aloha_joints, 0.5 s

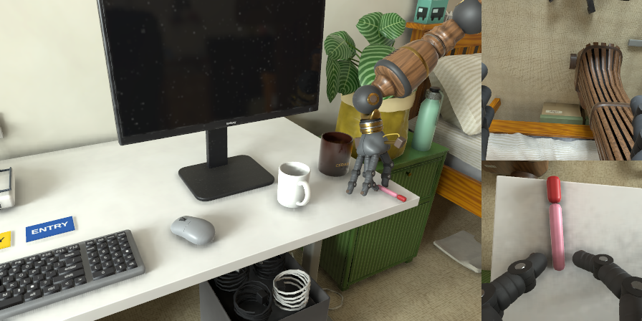R joints -31 52 83 80 -63 -29, 242 -488 18, -4 37 -93, 99 16 2, 23, tips 0 -23 144, 23 98 133, 0 18 145, -23 99 133. L joints 7 121 141 -64 71 -45, 332 332 504, 0 0 -100, 0 -100 0, 126, tips 0 76 145, 23 -74 147, 0 -74 147, -23 -74 147. Torso joints 867. Camera 1005 134 550, -42 -79 -46, -89 46 2
[0.115, 2.113, 2.467, -1.121, 1.236, -0.784, 1.00, 0.000, 0.076, 0.145, 0.023, -0.074, 0.147, 0.000, -0.074, 0.147, -0.023, -0.074, 0.147, -0.532, 0.905, 1.451, 1.392, -1.096, -0.500, 0.18, 0.000, -0.023, 0.144, 0.023, 0.098, 0.133, 0.000, 0.018, 0.145, -0.023, 0.099, 0.133, 0.867]

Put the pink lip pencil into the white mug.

[0.103, 2.153, 2.466, -1.101, 1.201, -0.798, 1.00, 0.000, 0.076, 0.145, 0.023, -0.074, 0.147, 0.000, -0.074, 0.147, -0.023, -0.074, 0.147, -0.524, 0.893, 1.437, 1.382, -1.095, -0.509, 0.21, 0.000, -0.023, 0.145, 0.023, 0.101, 0.131, 0.000, 0.021, 0.146, -0.023, 0.102, 0.129, 0.867]
